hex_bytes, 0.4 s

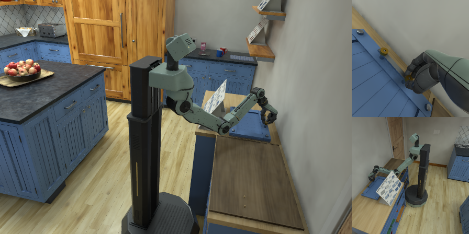R 709 830 1526, 0 100 0, 100 0 7, 14, tips 16 39 148, 32 71 150, 8 74 149, -13 51 68. Base. Camera 912, 3 48 88, 100 -6 0

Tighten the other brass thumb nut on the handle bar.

8018037F480580AB8EFF481080D7FF800800800800800800800800800800800800
